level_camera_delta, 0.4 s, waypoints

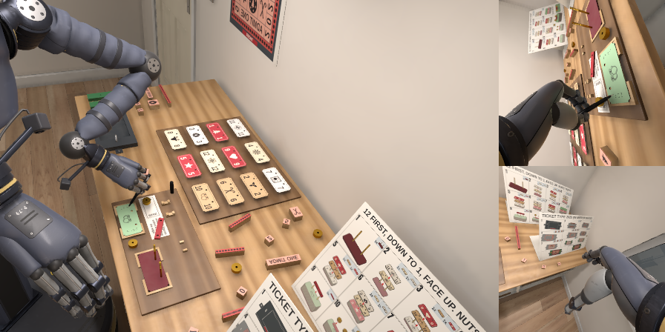R -201 475 314, 0 100 0, 92 0 -39, 96, tips 15 -12 123, 21 106 124, 4 106 125, -13 107 122, -28 104 102. L -243 812 853, 37 77 52, -81 0 58, 5, tips 15 -37 124, 24 -57 126, 6 -57 126, -9 -40 59, -20 -38 57. Base. Camera 882, 6 64 77, 100 -10 0

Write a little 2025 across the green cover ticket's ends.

R500500500 L504501510500500500495t502480492i498510496m499511495r500500500l501500500 B500500500
